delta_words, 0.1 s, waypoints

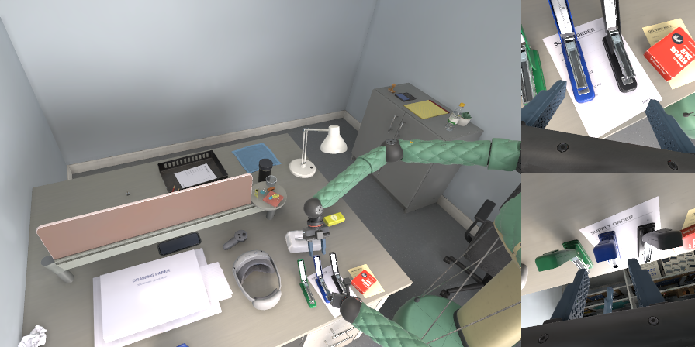R 345 1221 824, 17 82 -55, 96 0 30, 48. L 427 1257 639, 10 77 63, 98 2 -18, 98. Base. Camera 1345, 5 68 74, 100 -7 0

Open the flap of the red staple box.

R right 1 down 1 tipaway 0 L right 15 up 1 away 8 tipnear 8 cw 27 tipleft 3 B500500501
